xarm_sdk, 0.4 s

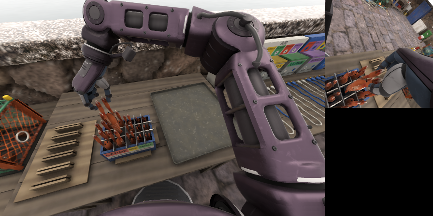R 348 171 288, 0 0 -100, -73 68 0, 17, tips 13 19 104, 13 60 105, 6 37 55, -8 35 49, -18 35 44. Base. Head -1 50. Camera 128 -3 522, 64 -2 -77, -3 -100 0
arm.set_servo_cartesian([348.1, 170.9, 288.2, 179.8, 0.0, -133.1])
arm.set_gripper_position(183)
arm.move_thumb(12.6, 18.5, 104.5)
arm.move_index(12.6, 59.6, 105.3)
arm.move_middle(5.6, 37.4, 54.5)
arm.move_ring(-8.4, 34.6, 48.5)
arm.move_little(-18.2, 34.9, 44.0)
base.move(0.0, 0.0, 0.0)
head.move(-1.5, 50.0)

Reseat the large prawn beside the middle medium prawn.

arm.set_servo_cartesian([347.7, 170.3, 267.2, 179.8, 0.4, -133.2])
arm.set_gripper_position(23)
arm.move_thumb(12.9, 28.1, 102.8)
arm.move_index(13.7, 50.9, 103.5)
arm.move_middle(5.6, 37.5, 54.6)
arm.move_ring(-8.4, 34.7, 48.3)
arm.move_little(-17.9, 34.9, 44.0)
base.move(-0.2, 0.1, 0.0)
